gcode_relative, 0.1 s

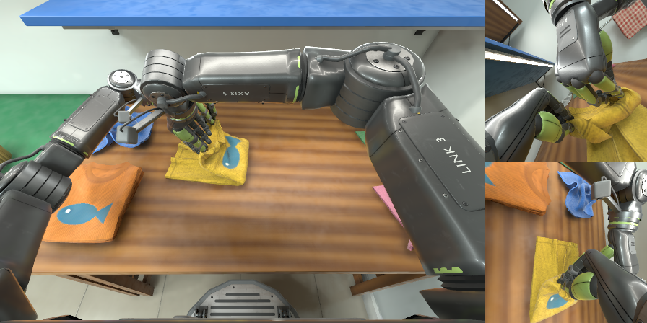R 443 106 104, -5 -44 -89, 69 63 -35, 0, tips 12 46 123, 22 48 125, 2 49 125, -13 47 122, -28 49 109. L 549 94 106, 1 -61 -79, 6 79 -61, 0, tips 14 -37 125, 22 -52 126, 2 -52 126, -13 -47 122, -28 -49 109. Base. Head 0 52. Camera 99 2 489, 62 0 -78, 0 -100 0

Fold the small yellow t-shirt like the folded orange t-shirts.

T1 G91 G1 X0.4 Y6.1 Z-7.3 A-0.5 B0.1 C0.1 S0.0
T2 G91 G1 X1.0 Y5.7 Z-7.3 A0.0 B0.0 C0.0 S0.0
